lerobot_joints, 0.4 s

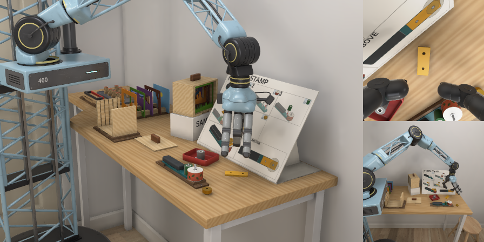R joints -41 59 -40 81 41 55 44, 810 231 108, 0 -1 -100, 59 -80 0, 38, tips 0 -32 158, 30 125 157, 0 29 160, -30 123 158. Torso joints 610. Base. Camera 1678 -856 609, -68 67 -30, 70 71 0
{"j1.pos": -40.9, "j2.pos": 58.7, "j3.pos": -39.9, "j4.pos": 81.3, "j5.pos": 41.4, "j6.pos": 55.3, "j7.pos": 44.2, "grip.pos": 25, "thumb_x.pos": 0.0, "thumb_y.pos": -32.0, "thumb_z.pos": 158.0, "index_x.pos": 30.3, "index_y.pos": 124.8, "index_z.pos": 157.0, "middle_x.pos": 0.0, "middle_y.pos": 29.4, "middle_z.pos": 159.9, "ring_x.pos": -30.3, "ring_y.pos": 123.2, "ring_z.pos": 158.4, "t1.pos": 610.0, "forward.pos": 0.0, "left.pos": 0.0, "turn_left.pos": 0.0}

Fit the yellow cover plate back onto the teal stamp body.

{"j1.pos": -39.9, "j2.pos": 61.5, "j3.pos": -37.8, "j4.pos": 81.2, "j5.pos": 42.6, "j6.pos": 52.2, "j7.pos": 43.6, "grip.pos": 25, "thumb_x.pos": 0.0, "thumb_y.pos": -31.7, "thumb_z.pos": 158.2, "index_x.pos": 30.3, "index_y.pos": 124.8, "index_z.pos": 157.7, "middle_x.pos": 0.0, "middle_y.pos": 29.4, "middle_z.pos": 160.1, "ring_x.pos": -30.3, "ring_y.pos": 124.8, "ring_z.pos": 155.9, "t1.pos": 610.0, "forward.pos": 0.0, "left.pos": 0.0, "turn_left.pos": 0.0}
